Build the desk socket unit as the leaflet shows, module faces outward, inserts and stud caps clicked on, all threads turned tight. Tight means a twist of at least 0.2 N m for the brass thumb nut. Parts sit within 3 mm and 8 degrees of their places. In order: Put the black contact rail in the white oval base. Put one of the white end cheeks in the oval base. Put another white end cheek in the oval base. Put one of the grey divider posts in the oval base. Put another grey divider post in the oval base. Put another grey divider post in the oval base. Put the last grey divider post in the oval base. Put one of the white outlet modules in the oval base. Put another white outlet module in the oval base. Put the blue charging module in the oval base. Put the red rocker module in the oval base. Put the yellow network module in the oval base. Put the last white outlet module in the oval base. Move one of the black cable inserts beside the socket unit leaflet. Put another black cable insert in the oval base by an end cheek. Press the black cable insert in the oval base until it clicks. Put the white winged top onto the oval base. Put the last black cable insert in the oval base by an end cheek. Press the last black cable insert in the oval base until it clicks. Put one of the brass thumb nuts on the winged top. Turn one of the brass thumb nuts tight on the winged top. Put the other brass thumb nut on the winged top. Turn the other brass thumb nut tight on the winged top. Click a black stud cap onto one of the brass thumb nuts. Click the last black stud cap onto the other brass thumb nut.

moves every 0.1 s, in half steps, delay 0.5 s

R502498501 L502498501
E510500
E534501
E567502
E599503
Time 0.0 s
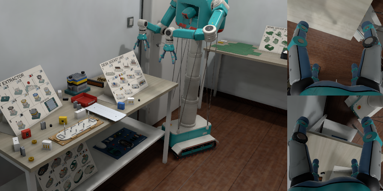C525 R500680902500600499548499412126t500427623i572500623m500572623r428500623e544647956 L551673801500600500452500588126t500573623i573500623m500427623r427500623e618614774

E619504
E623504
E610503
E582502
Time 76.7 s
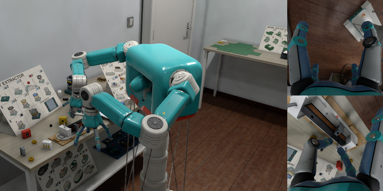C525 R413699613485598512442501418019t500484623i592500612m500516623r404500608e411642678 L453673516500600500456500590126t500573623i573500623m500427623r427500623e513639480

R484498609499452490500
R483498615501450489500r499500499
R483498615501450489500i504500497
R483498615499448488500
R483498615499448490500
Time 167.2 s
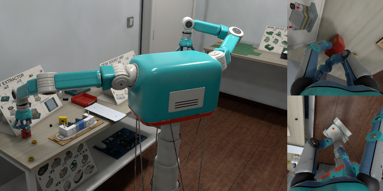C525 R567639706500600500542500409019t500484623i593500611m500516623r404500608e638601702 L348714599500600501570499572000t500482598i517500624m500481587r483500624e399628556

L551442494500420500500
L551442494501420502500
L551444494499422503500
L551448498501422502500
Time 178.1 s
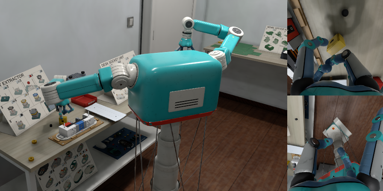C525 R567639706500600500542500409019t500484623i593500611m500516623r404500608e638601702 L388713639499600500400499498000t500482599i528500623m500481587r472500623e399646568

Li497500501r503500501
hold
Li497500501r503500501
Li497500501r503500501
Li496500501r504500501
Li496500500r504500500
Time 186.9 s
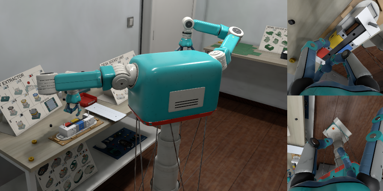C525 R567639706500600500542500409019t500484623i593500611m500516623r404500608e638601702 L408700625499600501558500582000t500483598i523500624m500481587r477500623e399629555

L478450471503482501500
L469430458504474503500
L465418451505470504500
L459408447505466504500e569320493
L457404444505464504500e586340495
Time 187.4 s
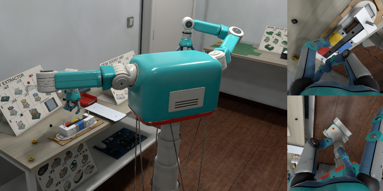C525 R567639706500600500542500409019t500484623i593500611m500516623r404500608e638601702 L408698625499600501558500582000t500482598i523500624m500481587r477500623e399626555

L449404437505462504500
L445412430505460504500
L437432420506460503500
L433458411506460503500
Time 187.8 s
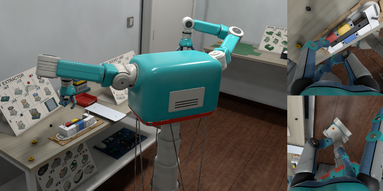C525 R567639706500600500542500409019t500484623i593500611m500516623r404500608e638601702 L401685617497600503543499591000t500482598i523500624m500481587r477500623e404601549

L427480405506460503500
L426494403505462502500
L445518425505466502500
L471546459504470503500
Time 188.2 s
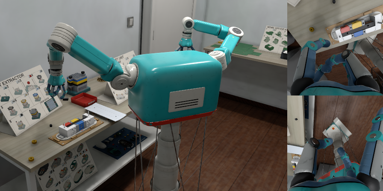C525 R567639706500600500542500409019t500484623i593500611m500516623r404500608e638601702 L391665604493600505515496599000t500483598i523500624m500481587r477500623e423574547

L492544484501480502500
hold
hold
hold
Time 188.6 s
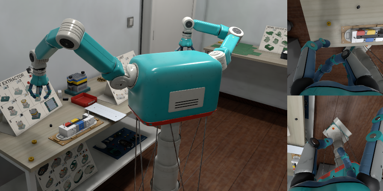C525 R567639706500600500542500409019t500484623i593500611m500516623r404500608e638601702 L375660584489599508486490598000t500482599i523500624m500481587r477500623e430570541

hold
B502500496
B506500487
B512499473
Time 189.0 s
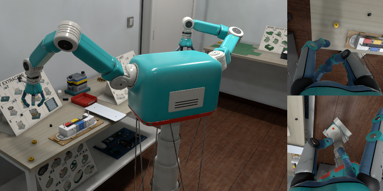C525 R567639706500600500542500409019t500484623i593500611m500516623r404500608e638601702 L371667579487599508471488595000t500483598i523500624m500481587r477500623e427572542

L499498503 B517499460
R502500503 B521498451
L499500503 B526498443
B530496437
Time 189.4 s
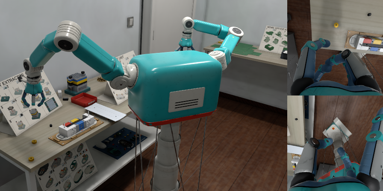C525 R567638706500600500541500409019t500484623i593500611m500516623r404500608e638601702 L371667579487599508472488595000t500482599i523500624m500481587r477500623e427572542

L501498504500500500500 B532495434
R501498502 B534494432
B535493436
B534491442
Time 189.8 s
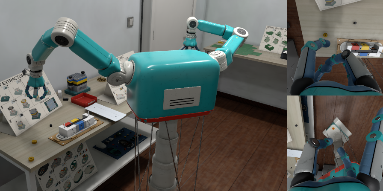C525 R576639709500600500531500405019t500484623i593500611m500516623r404500608e646601697 L367667605488599510482488598000t500483598i523500624m500481587r477500623e419572561

B532490446
B531488451
B528486458
B524485466
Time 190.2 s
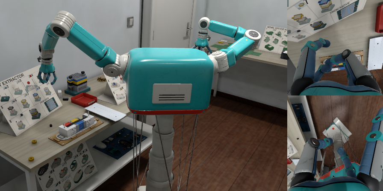C525 R595639711500600500509500400019t500484623i593500611m500516623r404500608e660601683 L368667658491599513505488599000t500482598i523500624m500481587r477500623e408572604

L500496496 B519484477
B513483489
R496496498 L496498494 B507481502
R499498497 L498498495
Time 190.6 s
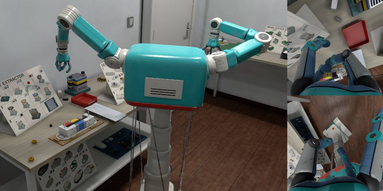C525 R612638710500600500487500401019t500484623i593500611m500516623r404500608e670601669 L379667708493599514527488596000t500482598i523500624m500481587r477500623e406572647

R500496496
hold
hold
hold
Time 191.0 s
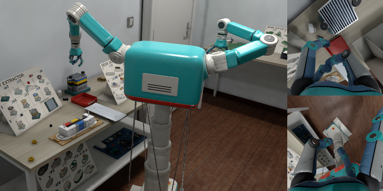C525 R622639709500600500474500404019t500484623i593500611m500516623r404500608e674601660 L391667738495599515539488591000t500483598i523500624m500481587r477500623e410572673

hold
hold
hold
hold
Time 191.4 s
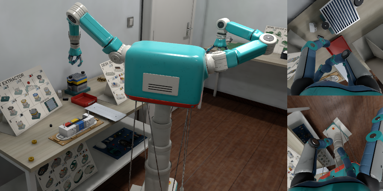C525 R621638712500600500476500403019t500484623i593500611m500516623r404500608e674601664 L389667735495599515537488592000t500482599i523500624m500481587r477500623e410572672

Li503500500r498500500 B500500500
Li504500500r495500500
Li504500500
R500496496 L500498500
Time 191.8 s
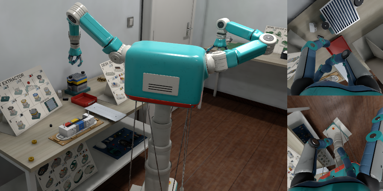C525 R621639712500600500476500403019t500484623i593500611m500516623r404500608e674601665 L389667735495599515537488592000t500483598i523500624m500481587r477500623e410572671

R501496492 L501496498
L501498503
L503498503
hold
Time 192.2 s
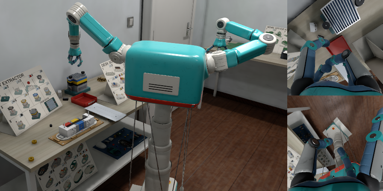C525 R621639713500600500476500403019t500484623i593500611m500516623r404500608e674601666 L389667736495599515537488592000t500482599i525500624m500481587r475500623e410572671

hold
L498498495
R498498499 L498498495
hold
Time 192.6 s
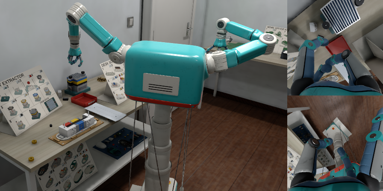C525 R621638712500600500476500403019t500484623i593500611m500516623r404500608e674601665 L389667735495599515537488592000t500483598i528500624m500481587r472500623e409572671

R497498501 L497498497
hold
hold
L483518479503488499500
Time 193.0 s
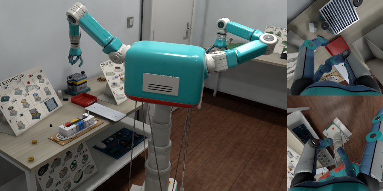C525 R622638711500600500476500403019t500484623i593500611m500516623r404500608e674601664 L389667736495599515537488592000t500482598i528500624m500481587r472500623e410572672

L465540461506474496500
L449560447509462495500
L436574446511454494500
L426580470512448492500
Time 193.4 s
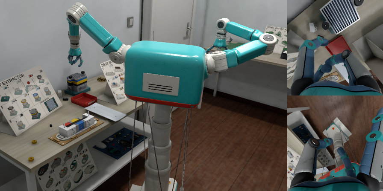C525 R621639712500600500476500403019t500484623i593500611m500516623r404500608e674601665 L389667735495599515537488592000t500482598i528500624m500481587r472500623e410572671

L421582501512448492500
L420582524511452494500
L426578535509458495500
L454566526506474496500
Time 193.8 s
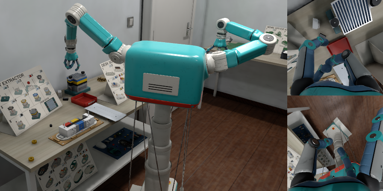C525 R621639712500600500476500403019t500484623i593500611m500516623r404500608e674601665 L382675729495598518521484596000t500483598i528500624m500481587r472500623e408574671

L483554510504488500500
L496528500
L501508498
hold
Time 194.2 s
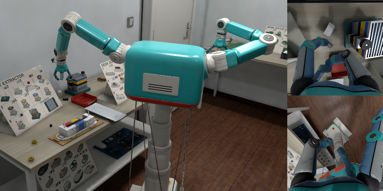C525 R621639712500600500476500403019t500484623i593500611m500516623r404500608e674601665 L366693728493597524482475595000t500482599i528500624m500481587r472500623e399587677

L501498498
hold
L501500498
L502520496501498498500
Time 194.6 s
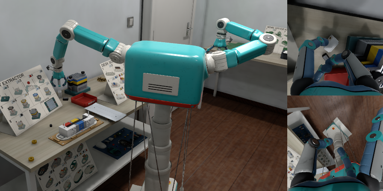C525 R621639712500600500476500403019t500484623i593500611m500516623r404500608e674601665 L360705732491596526470472591000t500483598i528500624m500481587r472500623e395598684

L501538492
L501536494501498498500
L499526497
L501520498
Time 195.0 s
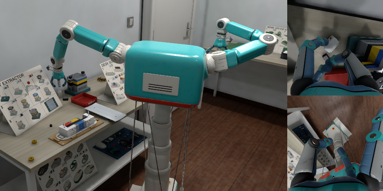C525 R621639712500600500476500403019t500484623i593500611m500516623r404500608e674601665 L359705732491596526470472591000t500482599i528500624m500481587r472500623e395598684

L501518498
hold
hold
L500498500
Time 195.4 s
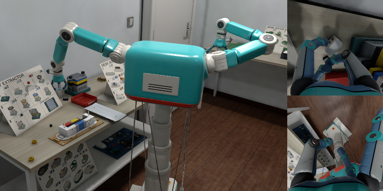C525 R621639712500600500476500403019t500484623i593500611m500516623r404500608e674601665 L360712731492596527468472591000t500483598i528500624m500481587r472500623e395602686

hold
Li496500501r503500501
hold
Lr503500501
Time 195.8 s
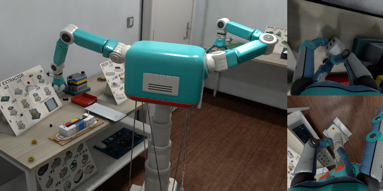C525 R621639712500600500476500403019t500484623i593500611m500516623r404500608e674601665 L360716731492596527468472591000t500482598i528500624m500481587r472500623e394605687

Li496500500r503500501
Li495500500r503500501
Li495500500r504500500
Li495500499r505500500
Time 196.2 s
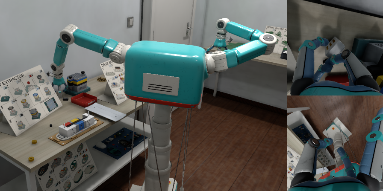C525 R621639712500600500476500403019t500484623i593500611m500516623r404500608e674601665 L360716731492596527468472591000t500482598i527500624m500481587r472500623e394605688

Li494500499r506500499
Lr506500499
Li497500499r506500499
Li498500499r506500498
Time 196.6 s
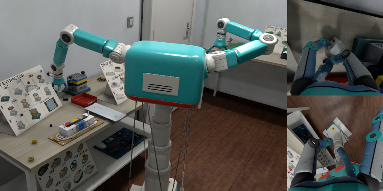C525 R621639712500600500476500403019t500484623i593500611m500516623r404500608e674601665 L360716731492596527468472591000t500483598i522500625m500481587r475500625e394605688

Li497500498r507500498
Li495500497r508500497
L501494498i493500497r508500497
L501474498499502502500
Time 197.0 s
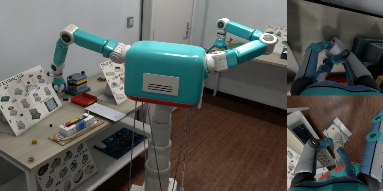C525 R621639712500600500476500403019t500484623i593500611m500516623r404500608e674601665 L360716731492596527468472591000t500482599i517500624m500481587r481500624e394605688

L503448499497510501500
L515426491493532506500
L530418482491556511500
L536422477487570514500
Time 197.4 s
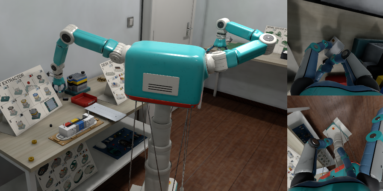C525 R621639712500600500476500403019t500484623i593500611m500516623r404500608e674601665 L360716731492596527468472591000t500483598i517500624m500481587r484500624e394605688

L538430477485574513500
L537434479485574513500
L537436481487574514500
L538438484487574514500e522462459
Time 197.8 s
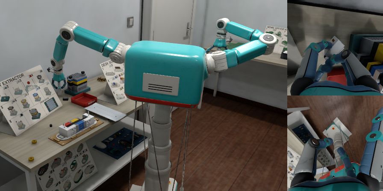C525 R621639712500600500476500403019t500484623i593500611m500516623r404500608e674601665 L361706730493597525479474594000t500482598i517500624m500481587r484500624e396598683

L540444489486572511500
L541456500487572510500
L546468515485574509500
L549480532485574509500
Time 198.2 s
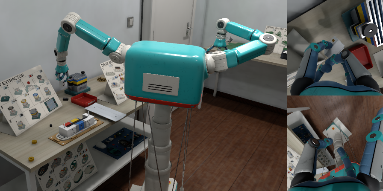C525 R621639712500600500476500403019t500484623i593500611m500516623r404500608e674601665 L369691725494598519534484593000t500482598i517500624m500481587r484500624e401585675

L553490545485574509500
L552498547486570507500
L544498543489560504500
L526498526495536502500
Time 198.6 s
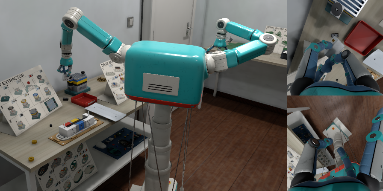C525 R621639712500600500476500403019t500484623i593500611m500516623r404500608e674601665 L378679722493599514579497562000t500482598i517500624m500481587r484500624e405578668

L509498508
hold
hold
L499498497500500500500
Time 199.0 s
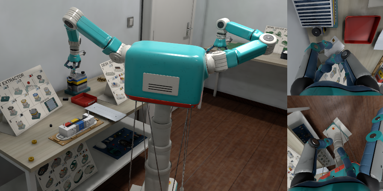C525 R621639712500600500476500403019t500484623i593500611m500516623r404500608e674601665 L389677731491599507599508510000t500482598i517500624m500481587r484500624e404579671

B495500500
B487500499
B479500497
B470500494
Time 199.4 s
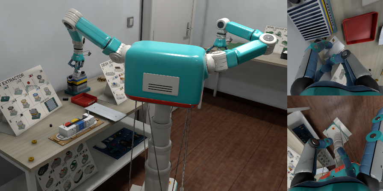C525 R621639712500600500476500403019t500484623i593500611m500516623r404500608e674601665 L392677734491599506599509494000t500482598i517500624m500481587r484500624e403581673

R500496496 B462501492
B455501490
B448501489
B441501489
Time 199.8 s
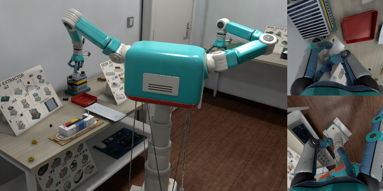C525 R621639711500600499476499403019t500484623i593500611m500516623r404500608e673601662 L392677732491599505599509494000t500482598i517500624m500481587r484500624e402581670

B436501489
B433501488
B431501488
B430501488
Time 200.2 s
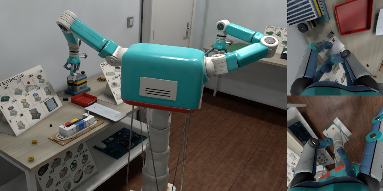C525 R617639694500600500475500403019t500484623i593500611m500516623r404500608e670601646 L388677717491599505599509494000t500482598i517500624m500481587r484500624e398581655

B431501488
B432501488
B435501488
B439501488
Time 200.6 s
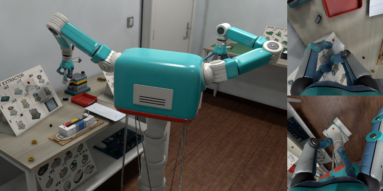C525 R611639666500600500474500404019t500484623i593500611m500516623r404500608e663601617 L382677693491599506599509492000t500482598i517500624m500481587r484500624e392581632

B444501489
B450501490
B457501491
B465501493
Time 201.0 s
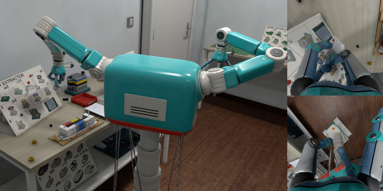C525 R604639635500600500472500404019t500484623i593500611m500516623r404500608e654601586 L376677667491599506599509490000t500482598i517500624m500481587r484500624e384581606

B474500494
B483500495
B492500495
hold
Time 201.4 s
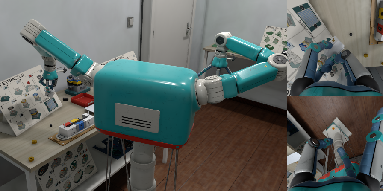C525 R598639610500600500470500405019t500484623i593500611m500516623r404500608e647601560 L370677646491599506599509488000t500482598i517500624m500481587r484500624e377581585

hold
hold
hold
hold
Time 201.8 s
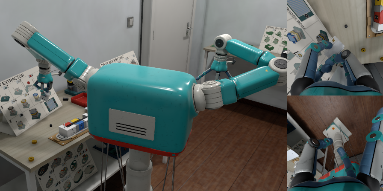C525 R594638598500600500469500405019t500484623i593500611m500516623r404500608e644601547 L367677636492599506599509487000t500482598i517500624m500481587r484500624e374581575

hold
L523504502496528501500
L547512499489556501500
L559516499487570500500
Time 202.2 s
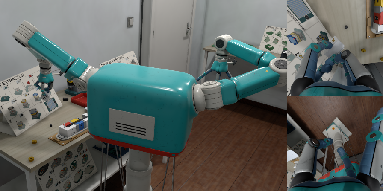C525 R595639597500600500468500405019t500484623i593500611m500516623r404500608e644601546 L368677637492599506599509486000t500482598i517500624m500481587r484500624e374581575

L561516500487574500500
L561514500487576500500
L561516500488576498500
L561516500489574496500
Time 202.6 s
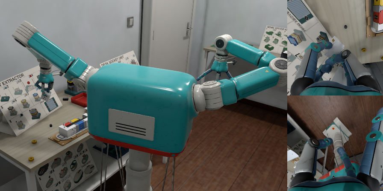C525 R595639597500600500468500405019t500484623i593500611m500516623r404500608e644601546 L370678637492600506597509479000t500482598i517500624m500481587r484500624e374581576

L561516500489574496500
L561516500488576498500
L563516501488576498500
L561516500489574496500
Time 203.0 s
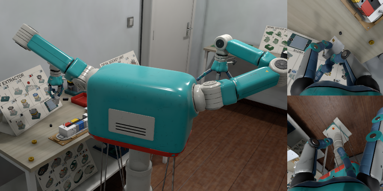C525 R595639597500600500468500405019t500484623i593500611m500516623r404500608e644601546 L383681637493600500572505430000t500482598i517500624m500481587r484500624e372585580

L561516500487574494500
L563518501487574494500
L563522501487570494500
L544536501491552497500
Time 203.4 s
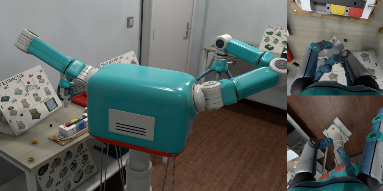C525 R595639597500600500468500405019t500484623i593500611m500516623r404500608e644601546 L396686637493600495522496403000t500482598i517500624m500481587r484500624e370592587

L522544499496530499500
L506530496498512499500
L501508498
hold
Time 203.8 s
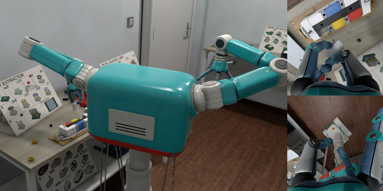C525 R595639597500600500468500405019t500484623i593500611m500516623r404500608e644601546 L410690637492599489467487407000t500482598i517500624m500481587r484500624e369603596

hold
L499498497
L499500496498500499500
L499508496
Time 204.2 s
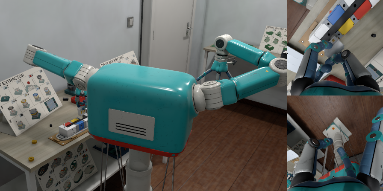C525 R595639597500600500468500405019t500484623i593500611m500516623r404500608e644601546 L416697637491599487443484420000t500482598i517500624m500481587r484500624e370613603

L501516498
L501514498
L499508497
L497502497
